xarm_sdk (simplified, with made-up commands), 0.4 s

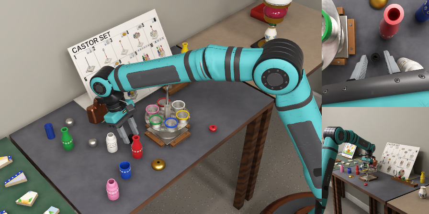R 564 526 29, -33 -19 -93, -50 86 0, 41. Camera -358 830 1009, 68 -31 -66, -43 -90 -2
arm.set_servo_cartesian([563.8, 525.8, 29.0, 180.0, -22.2, -149.8])
arm.set_gripper_position(320)

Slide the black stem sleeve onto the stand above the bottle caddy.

arm.set_servo_cartesian([564.2, 525.8, 26.0, 179.7, -21.9, -149.7])
arm.set_gripper_position(0)
